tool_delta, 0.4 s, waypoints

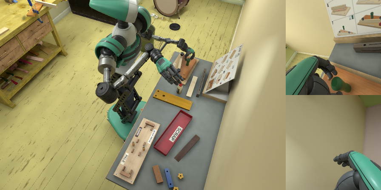R 184 764 672, 67 57 -47, -1 -63 -78, 96, tips 15 -12 123, 21 106 124, 4 106 125, -13 107 122, -28 104 102. L 417 1256 1329, 1 100 -1, -92 0 -39, 39, tips 15 -20 124, 24 -74 126, 7 -73 125, -10 -40 66, -21 -39 60. Base. Camera 1375, 0 81 59, 100 0 0

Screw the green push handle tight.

R500500500t500500500r500500500 L501501500501499411501t500500500i500500500m500500500r500500500l500500499 B500500500
